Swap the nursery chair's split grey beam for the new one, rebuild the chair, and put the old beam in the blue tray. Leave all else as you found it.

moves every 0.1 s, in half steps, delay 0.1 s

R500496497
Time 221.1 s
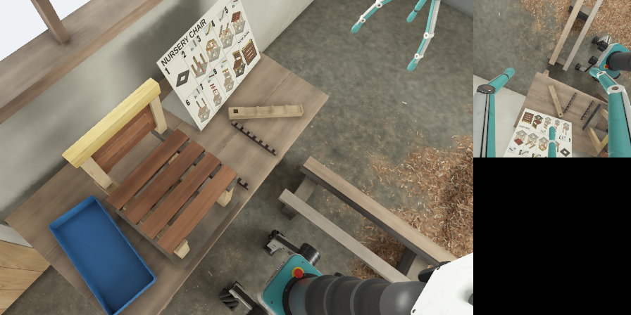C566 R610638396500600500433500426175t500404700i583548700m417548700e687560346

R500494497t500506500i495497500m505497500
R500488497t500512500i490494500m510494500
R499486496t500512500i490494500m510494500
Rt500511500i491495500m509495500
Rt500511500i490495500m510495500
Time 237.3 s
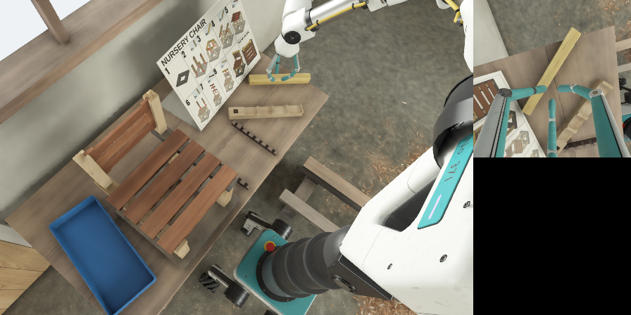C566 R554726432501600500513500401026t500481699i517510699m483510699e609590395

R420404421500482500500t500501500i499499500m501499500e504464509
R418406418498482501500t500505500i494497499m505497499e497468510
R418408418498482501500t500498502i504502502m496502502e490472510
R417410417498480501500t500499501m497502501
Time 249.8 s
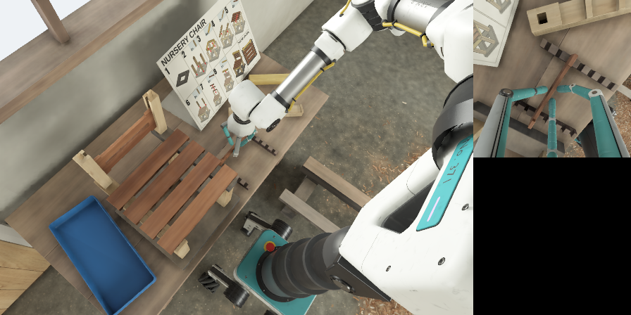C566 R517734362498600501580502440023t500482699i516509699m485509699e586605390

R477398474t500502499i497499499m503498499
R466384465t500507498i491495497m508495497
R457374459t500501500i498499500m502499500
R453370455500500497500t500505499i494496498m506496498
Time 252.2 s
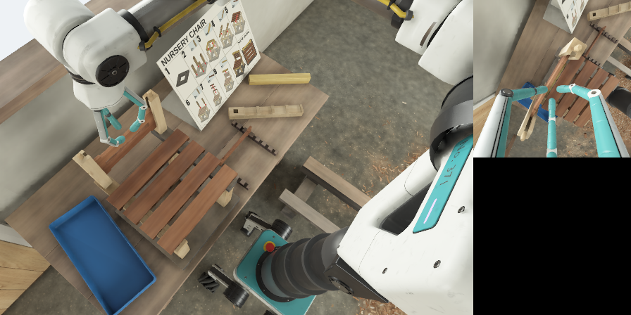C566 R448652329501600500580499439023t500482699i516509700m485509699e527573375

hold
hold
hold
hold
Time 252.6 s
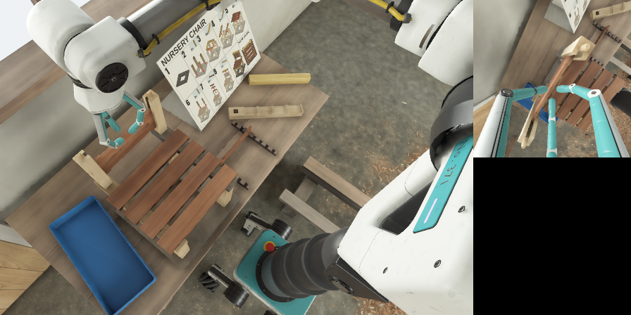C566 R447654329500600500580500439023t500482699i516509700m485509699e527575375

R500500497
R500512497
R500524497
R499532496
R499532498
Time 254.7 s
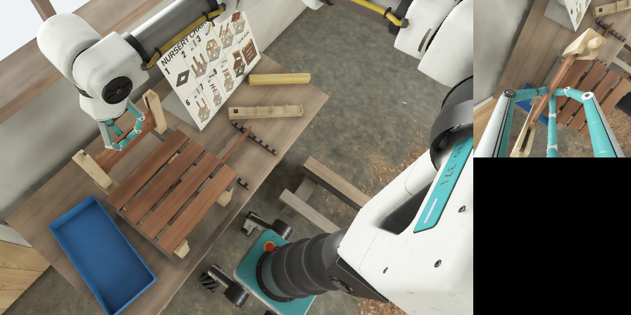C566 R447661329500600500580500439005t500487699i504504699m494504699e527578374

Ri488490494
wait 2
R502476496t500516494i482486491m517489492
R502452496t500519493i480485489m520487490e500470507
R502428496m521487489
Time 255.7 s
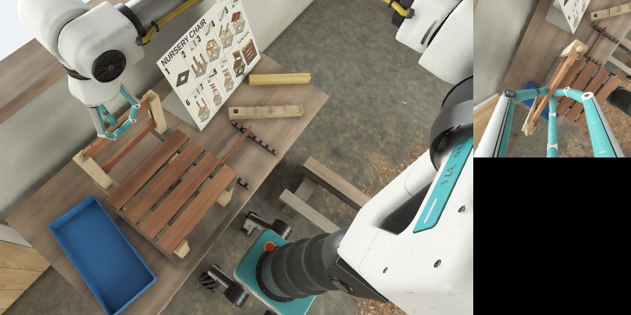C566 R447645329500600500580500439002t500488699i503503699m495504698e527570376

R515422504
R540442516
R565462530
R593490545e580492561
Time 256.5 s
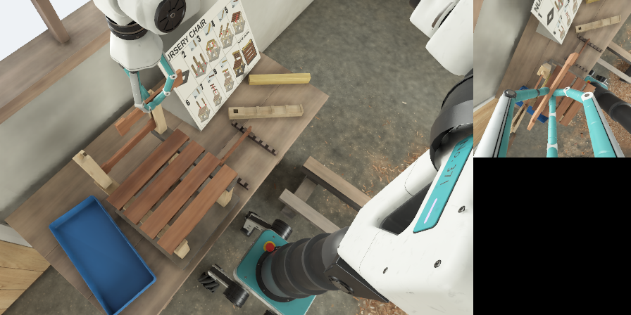C566 R468637340499600500579501439002t500488699i503503699m495504698e543565389

R602566565
R592574565
R586582564
R578592562
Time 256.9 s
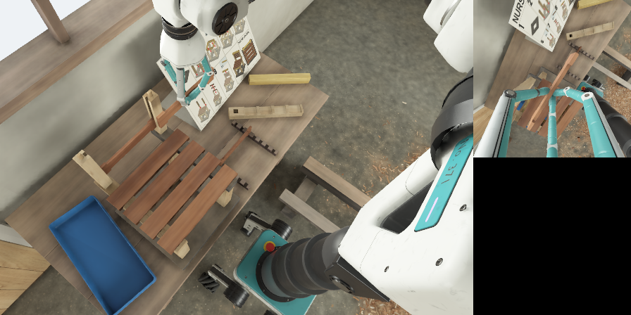C566 R485648352499600500580500439002t500488699i503503699m495504698e562571397

R570600558502500499500e591534514
R562610554
R555616547
R549622539
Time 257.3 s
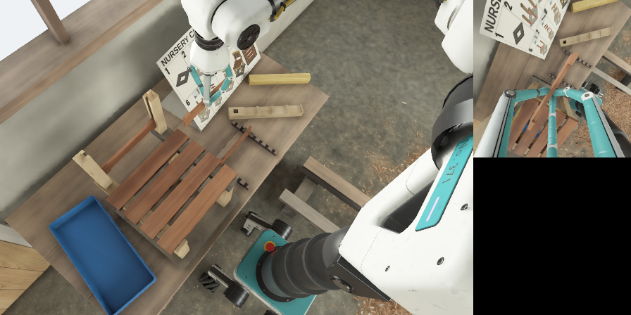C566 R497668363500600500579500439002t500488699i503503699m495504698e579579399

R545626529
R544628521
R540630511
R538632505
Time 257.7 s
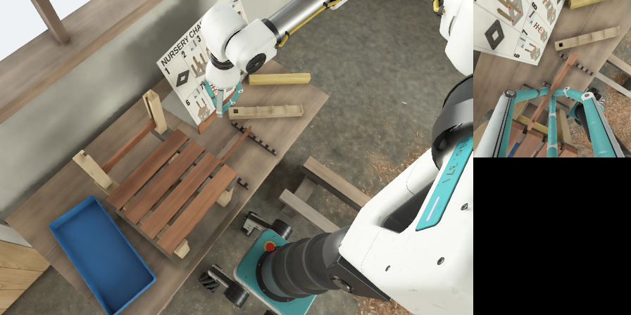C566 R504687367501600500579500439002t500488699i503503699m495504698e584585398

R534634500e510552483
R531636495
R526634492
R521626492
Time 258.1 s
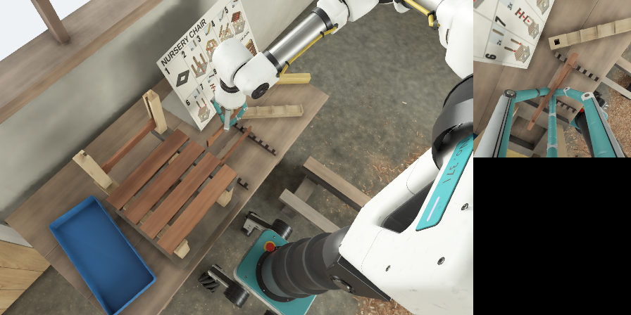C566 R509709368501600500579500439002t500488699i503503699m495504698e586594395

R517614493i481484489
R510588493502500503500
R504564495
R502534496
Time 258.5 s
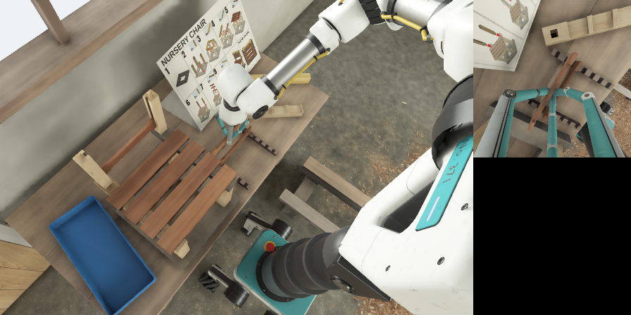C566 R512728367500600500579500439002t500488699i503503699m495503698e584604391

R502516499
hold
hold
hold
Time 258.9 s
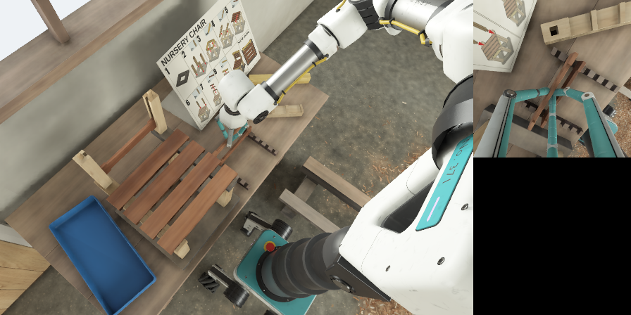C566 R512731367499600501579501439002t500488699i503503699m495503698e583606390

hold
R500502497
R500506497
R502510496
R502512496
R502512496
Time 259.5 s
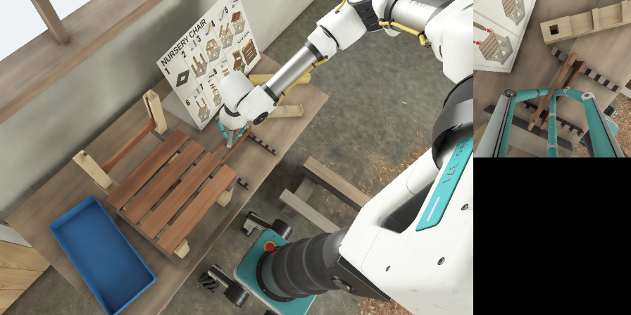C566 R512733367499600501579501439002t500488699i503503699m495503698e583607389

R500512497
R500510500
R500510500
R500510497
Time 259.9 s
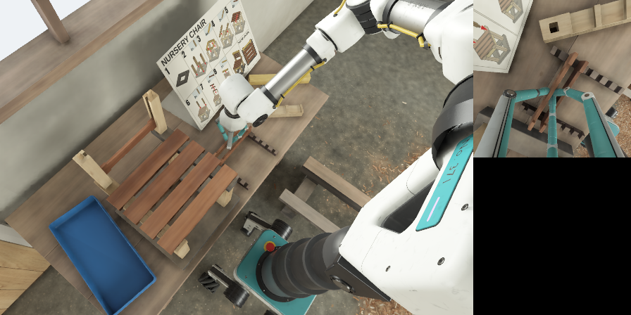C566 R512735367500600501579501439002t500488699i503503699m495503698e583608388

R500508497
hold
R499500498
hold
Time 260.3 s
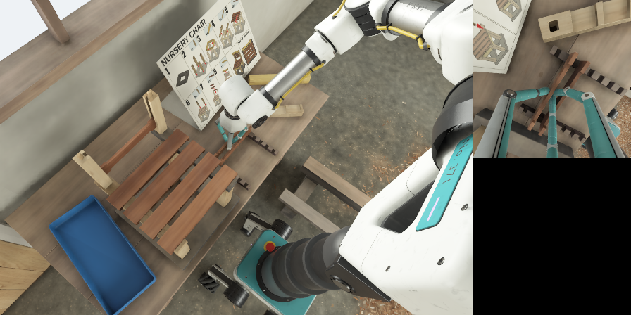C566 R512737367499600501579501439002t500488699i503503699m495503698e582609388

hold
R499498498t500514495i486489493m515491493
R497498500t500504498i496497498m504497498
Rt500499500i501500500m499500500
Rt500499500i501501500m499501500
Rt500498500i501500500m499500500
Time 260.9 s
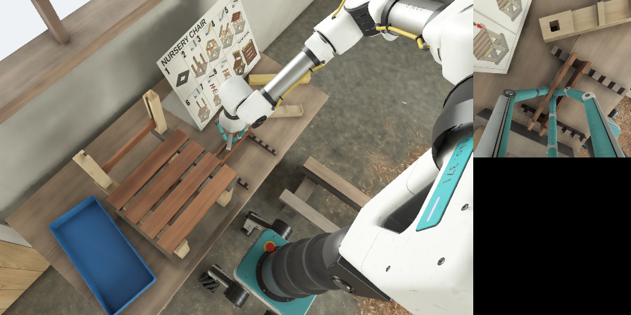C566 R512737367499600501579501439006t500486699i505505699m494505698e582609388

Rt500498500i502500500m498501500
Rt500494500i508503500m493503500
Ri512505500m492504500
Rt500497500i508504500m494503501
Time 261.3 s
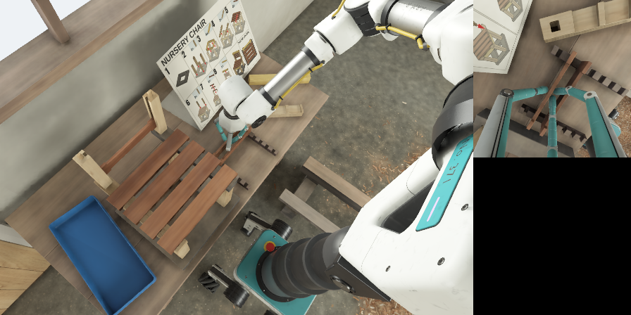C566 R511737367499600501579501439016t500481699i510507699m489507698e582609388

R502494499t500501500m497501501
R502478499t500502500
R500456497m499500500
R496430491498500501500
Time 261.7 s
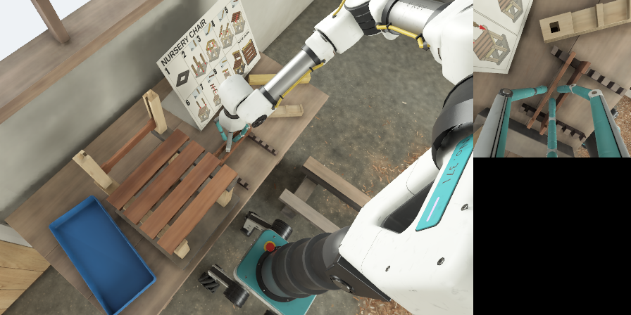C566 R511735367499600501579501439024t500481699i516509699m485509699e582609388

R492412481t500499500m501500500
R484394470t500504499i495497499m506497498
R476380458t500501500i500499500m500500501e496452522
R470372450t500504499i495497498m505497498e485452520
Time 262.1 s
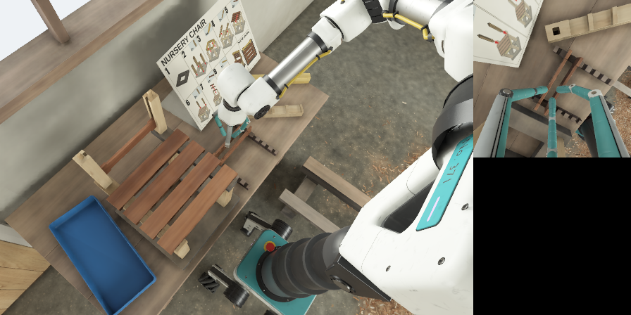C566 R510721364499600500579501439018t500483699i513508699m488507698e585603391

R468370447t500498501i502501501m497502501
R465372444
R464374442m496502501
R460376440
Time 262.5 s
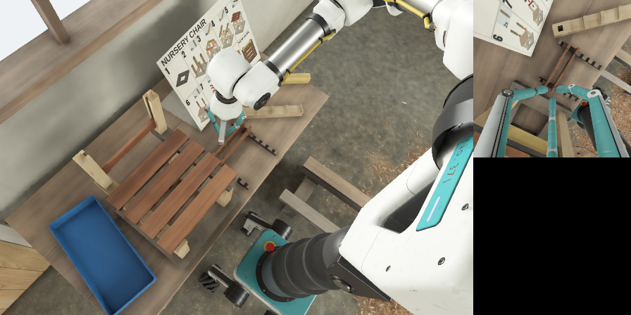C566 R503697354498600500579502439022t500482700i515509699m485509699e580594395

R456378438
R452380436
R447384432
R441390429
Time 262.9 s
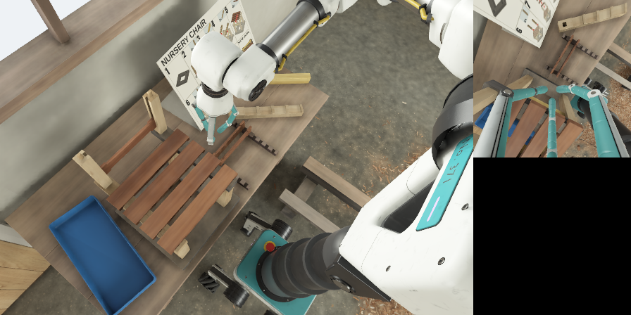C566 R496677344498600500579501439022t500482700i515509700m485509699e570589395

R432396428e408460484
R419410430e397460475
R405422435
R389442446
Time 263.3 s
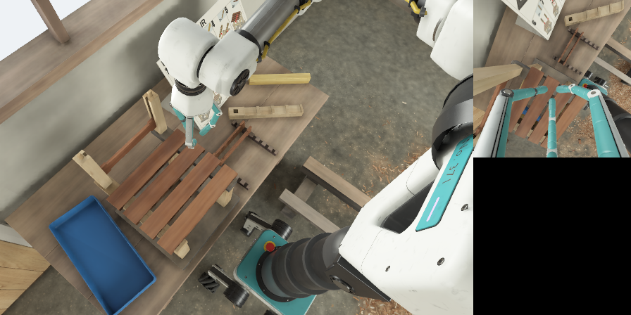C566 R485663334499600500579501439022t500482700i515509700m485509699e558584393

R376458460
R366478477
R364492490
R378510500
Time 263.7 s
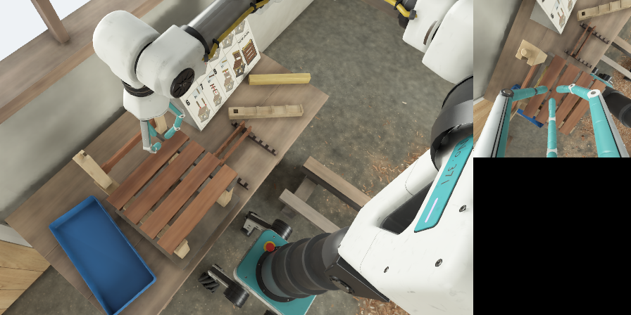C566 R461657328500600500579500439022t500482700i515509700m485509699e536580382

R399524505
R435534504
R465536502
R487526499
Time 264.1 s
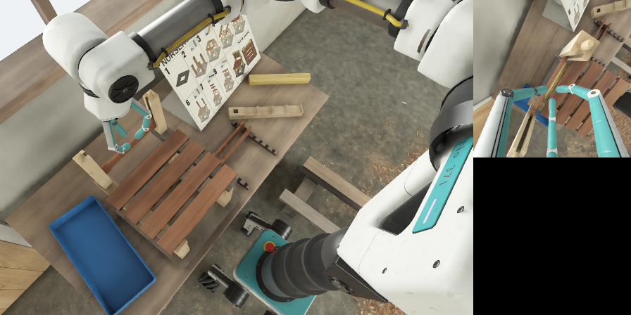C566 R448662329500600500579500439022t500482700i515509700m485509699e528582374

hold
R499504498500500500500
R500500497
R500498497500500500500
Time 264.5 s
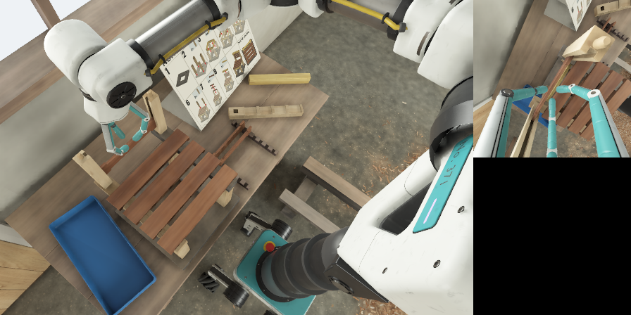C566 R447664330500600500579500439022t500482700i515509700m485509699e528583374

hold
R500506497
R500520497
R500532497
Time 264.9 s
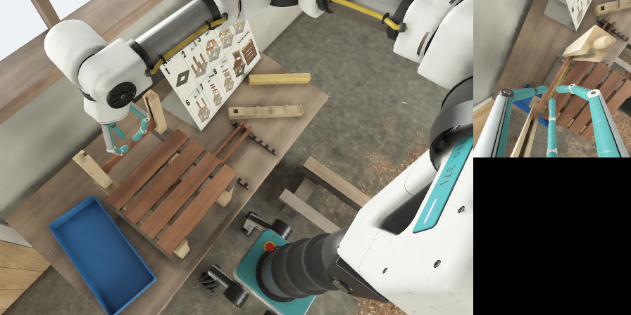C566 R447665330499600500579500439022t500482700i515509700m485509699e528584374

R499538496
R499530496
R498518497
hold
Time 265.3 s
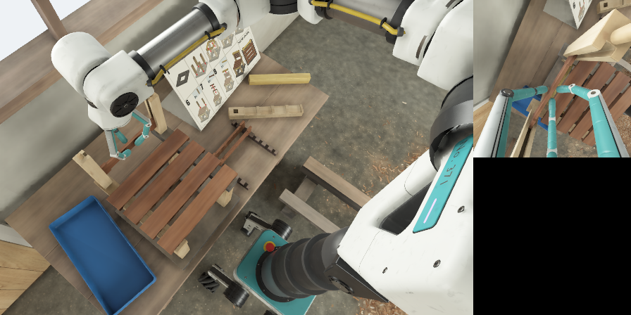C566 R447671329499600500579500439022t500482700i515509700m485509699e528587373

hold
Rt500505500i496497500m504498500
hold
Rt500505500i495497500m504498500
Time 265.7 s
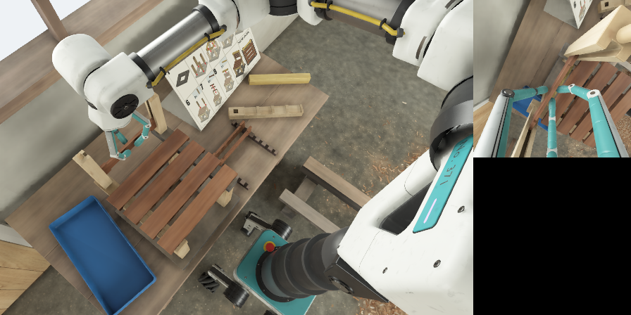C566 R447671329499600500579500439018t500485700i513507700m487508699e528587373

Rt500505500i495498500m504498500
Rt500505500i495497500m504498500
Rt500500499i495497499m504497500
Rt500499499i495496499m499499500
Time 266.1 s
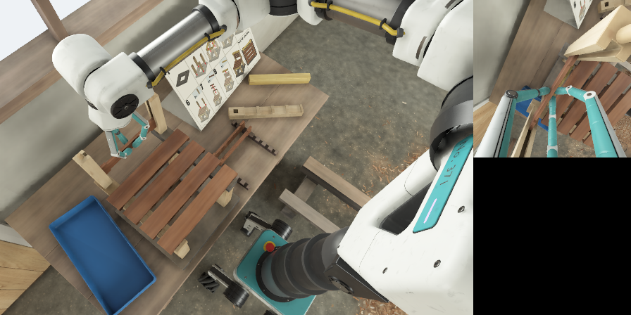C566 R447671329499600500579500439010t500488700i509506700m491507700e528587373

Ri495496499m498500500
Ri495496500
Rt500504499i496496498m506496498
Rt500509497i492493495m512493496
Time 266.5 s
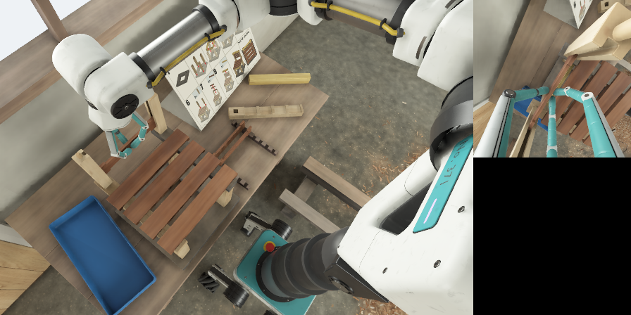C566 R447671329499600500579500439009t500486700i504504700m490506700e528587373

Rt500512496i488491493m515491494
hold
hold
R504474495t500516494i482488490m518489491
R507450495t500519493i479486489m521487490
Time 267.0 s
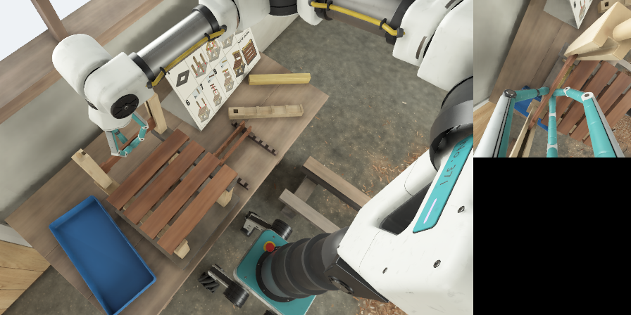C566 R447671329499600500579500439003t500488699i504504699m495504698e528587373

R505426497
R502416496t500519493i479486489m521487490e495454511
R502412496
R499410496
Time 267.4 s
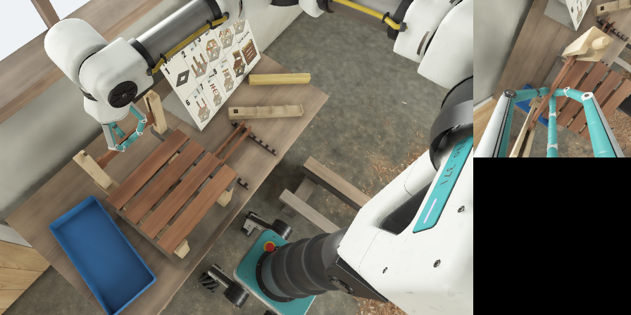C566 R448662329499600500579501439002t500488699i503504699m495504698e528582374

R502410496
R500410497
R503410498500500497500
R506412498
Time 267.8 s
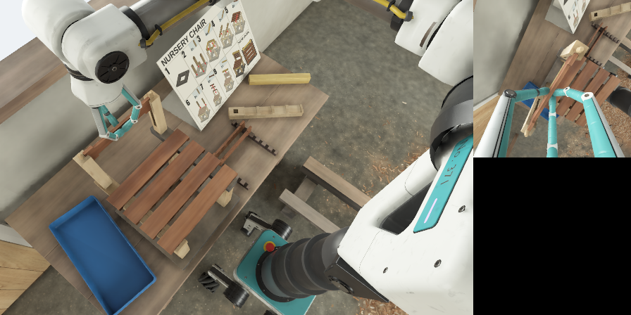C566 R448647329499600500579501439002t500488699i503504699m495504698e527574376

R523424506i479486488
R546446517
R575476530e564486553
R599504543
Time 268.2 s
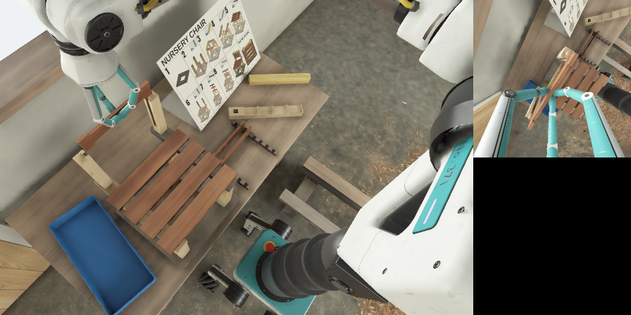C566 R452634331500600500579500439002t500488699i503504699m495504698e532568381

R612528551
R615546556
R612560558
R606568560
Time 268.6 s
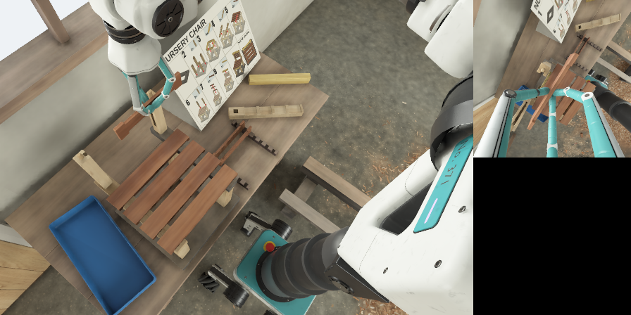C566 R470639340499600500579501439002t500488699i503504699m495504698e549571391

R599574565
R592580568
R581588570
R572594572
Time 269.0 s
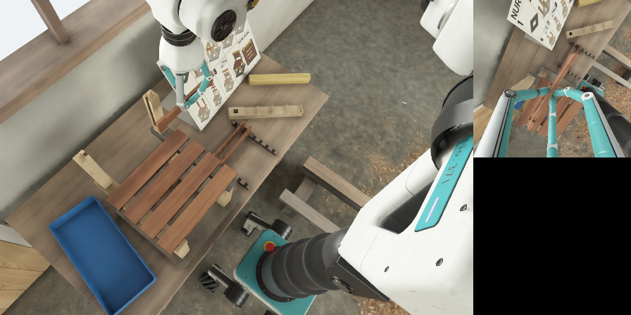C566 R486652351500600500579500439002t500488699i503504699m495504698e568577397

R564602570e591530512
R555608569503500500500e578528506
R546616563
R538622554
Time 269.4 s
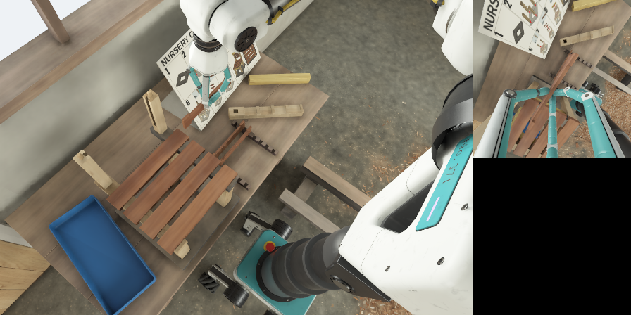C566 R495666362500600500579500439002t500488699i503504699m495504698e578581398

R534628542
R531632530
R530636518
R526638509
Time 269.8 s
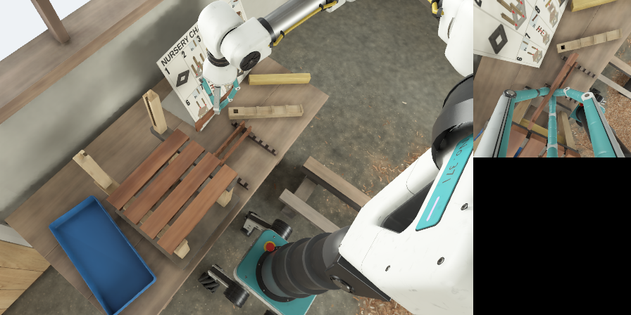C566 R501688370500600500579500439002t500488699i503504699m495504698e585589397

R523640501
R520638498
R517630496
R513618494
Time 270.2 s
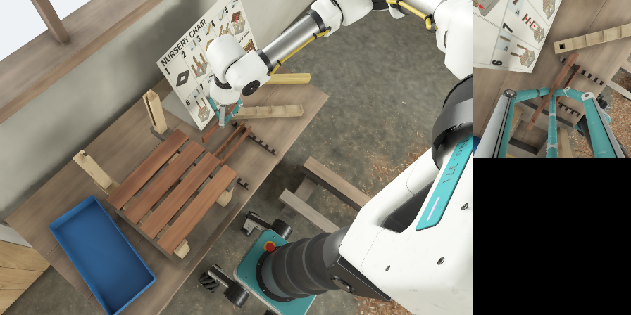C566 R506714372501600500580500439002t500488699i503504699m495504698e584601392

R507594495
R504568495e487528482
R500538497
hold
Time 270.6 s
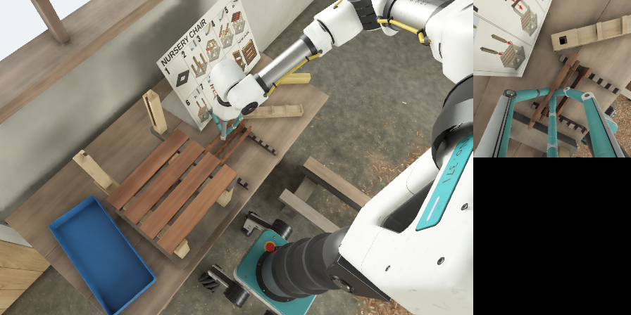C566 R507729371500600501580500439002t500488699i503504699m495504698e582607389

hold
hold
hold
R500500497
R499504496
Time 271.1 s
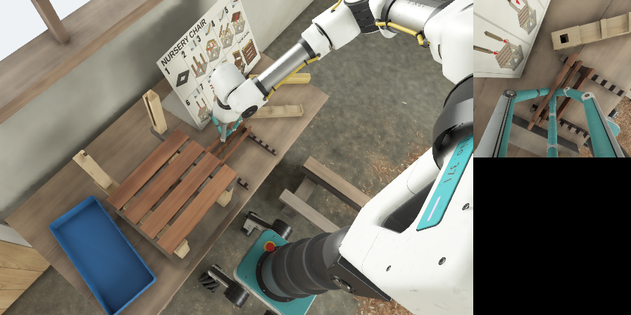C566 R507731371500600501579501439002t500488699i503504699m495504698e581608388

R497508495500498503500
R497510495
R498512497
R499512498
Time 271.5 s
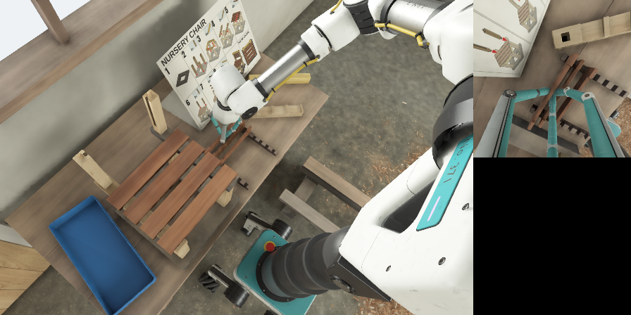C566 R506733371499600500580501440002t500488699i503504699m495504698e581609388

R499512498
R500510497
R500510497
R500510497
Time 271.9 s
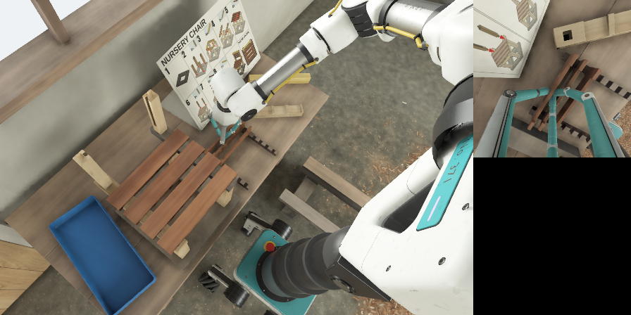C566 R506735371499600500580501440002t500488699i503504699m495504698e580610387

R500508497
hold
hold
hold
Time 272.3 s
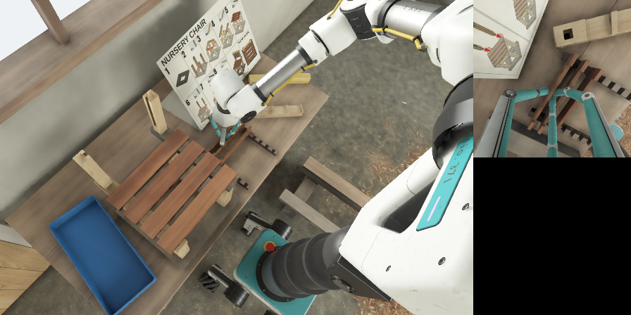C566 R506737371499600500580501440002t500488699i503504699m495504698e580611386

Rt500514495i484489492m516490493
R499498498t500505499i494496498m505497498
Rt500499500i501500500m499500500
Rt500499500i501501500m499500500
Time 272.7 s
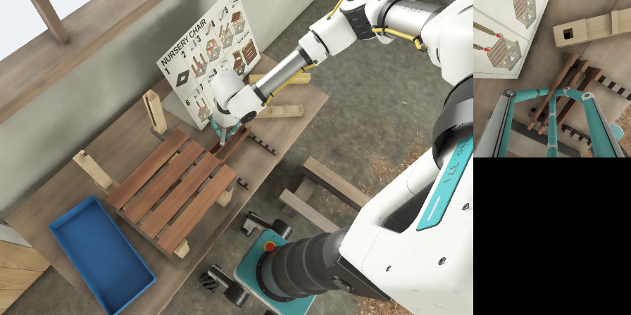C566 R506737371499600500580501440003t500488699i504504699m495504698e580611386

R500496500t500498500i501501500m499500500
Rt500498500i502501500m498501500
Rt500495500i506503500m493503500
Rt500494500i509504500m491504500
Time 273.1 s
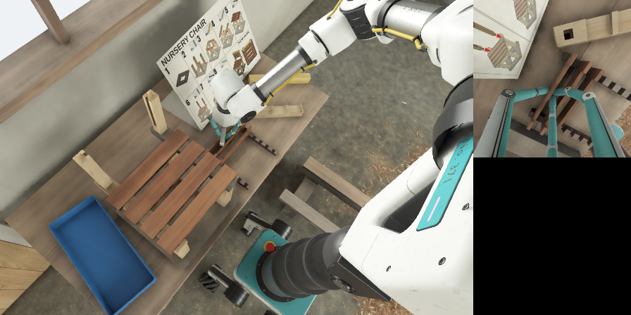C566 R506737371499600500580501440008t500485699i506506699m493505699e580611386

Rt500497500i508503500
Rt500501500
Ri502500500m499500501
R500494497i501500500
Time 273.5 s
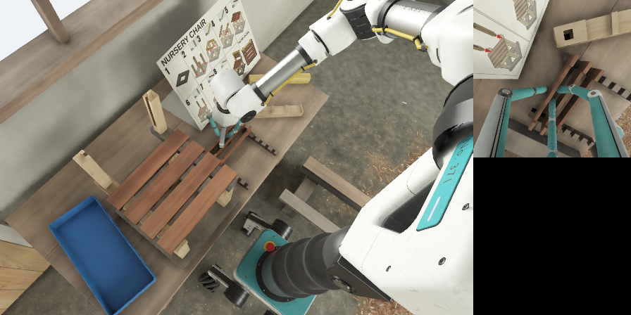C566 R506737371499600500580501440023t500481699i515509699m484509699e580611386

R500478497
R499454496
R498426494
R498404490499500498500t500497500i503501500m498502500
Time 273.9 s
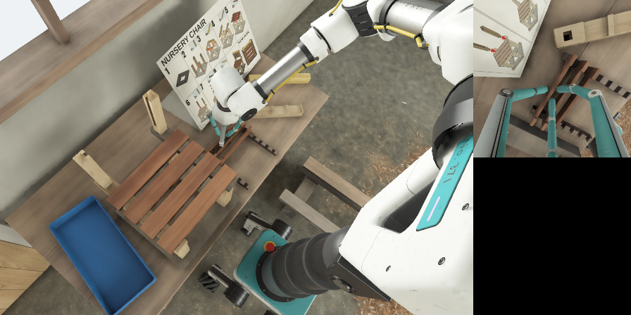C566 R506731371499600501580502440024t500482699i515509699m484509700e582608388

R493384480t500491500i508504500m493504500
R492372471498500497500t500486500i512507500m488507500
R488364459497500495500t500484500i514508500m485508500
R487364450498500494500t500488500i511507500m488507500
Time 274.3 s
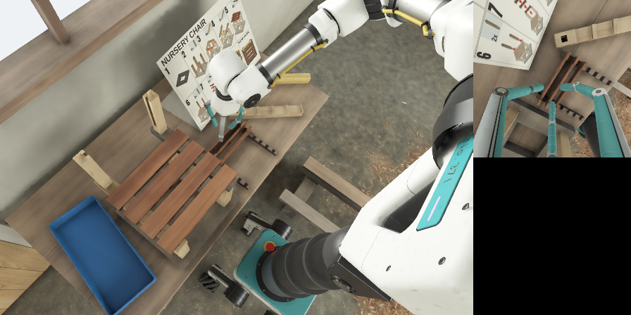C566 R505714368499600500580501440046t500470699i525515699m475514700e584602392

R483366441498500494500e479450519
R480370433498500494500
R474376425497500495500
R469384417497500495500
